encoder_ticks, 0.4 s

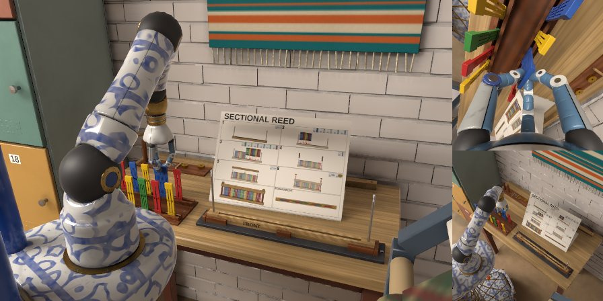R joints -11 45 37 98 -34 50 43, 444 300 124, -1 0 -100, 94 34 -1, 3, tips 0 -13 146, 6 5 145, -5 5 146. Torso joints 585. Base. Camera -251 -632 664, 67 63 -39, 67 -74 -3
1923,2558,2474,3160,1666,2612,2538,3,0,-13,146,6,5,145,-5,5,146,585,0,0,2048

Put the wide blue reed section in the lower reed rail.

1962,2497,2532,3134,1705,2701,2508,9,0,7,135,-11,-9,132,13,-10,130,585,0,0,2048
